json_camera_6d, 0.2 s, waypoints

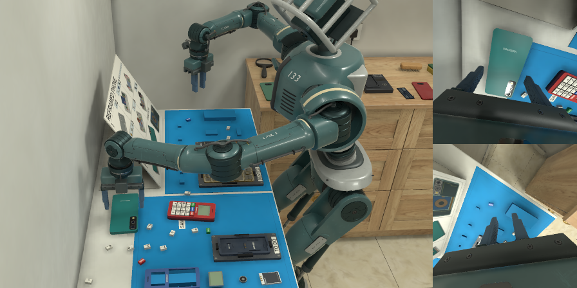R -65 -212 1877, -3 82 58, 65 -42 63, 30. L -266 173 1473, -4 82 57, 99 -3 11, 88. Base. Camera 1032, 3 -82 -57
{"right": {"position": [-0.065, -0.212, 1.877], "rotation": [-0.761, -0.391, 0.517, 0.648, -0.423, 0.634], "gripper": 0.030}, "left": {"position": [-0.266, 0.173, 1.473], "rotation": [-0.106, -0.571, 0.814, 0.994, -0.030, 0.108], "gripper": 0.088}, "base": [0.000, 0.000, 0.000]}

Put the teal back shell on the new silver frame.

{"right": {"position": [-0.066, -0.212, 1.877], "rotation": [-0.751, -0.397, 0.527, 0.659, -0.415, 0.627], "gripper": 0.031}, "left": {"position": [-0.267, 0.192, 1.487], "rotation": [-0.105, -0.571, 0.814, 0.994, -0.030, 0.107], "gripper": 0.088}, "base": [0.000, 0.000, 0.000]}
